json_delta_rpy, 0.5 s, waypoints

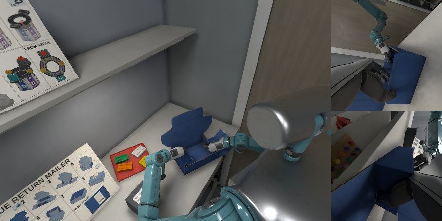R 513 -125 29, 82 -11 -57, 9 99 -6, 0, tips 17 39 124, 22 51 126, 4 50 124. L 524 84 79, 54 -34 -77, 24 94 -25, 32, tips 15 -23 124, 21 -71 126, 4 -70 125. Base. Camera -23 421 881, 70 -37 -61, -51 -86 -6

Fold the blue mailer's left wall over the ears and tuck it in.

{"right": {"position": {"x": 1.2, "y": -1.4, "z": -5.2}, "rotation": {"roll": -0.2, "pitch": -0.7, "yaw": 0.2}, "thumb": {"thumb_x": 1.0, "thumb_y": 28.0, "thumb_z": -13.0}, "index": {"index_x": -2.8, "index_y": -18.0, "index_z": -8.0}, "middle": {"middle_x": 0.5, "middle_y": -7.3, "middle_z": -4.0}}, "left": {"position": {"x": 10.2, "y": 1.9, "z": -42.1}, "rotation": {"roll": -3.8, "pitch": -1.8, "yaw": -2.6}, "thumb": {"thumb_x": -0.3, "thumb_y": 0.4, "thumb_z": 0.3}, "index": {"index_x": 0.6, "index_y": -0.3, "index_z": 0.4}, "middle": {"middle_x": 0.0, "middle_y": -0.2, "middle_z": 0.1}}, "base": {"forward": -0.1, "left": -0.1, "turn_left": 0.0}}
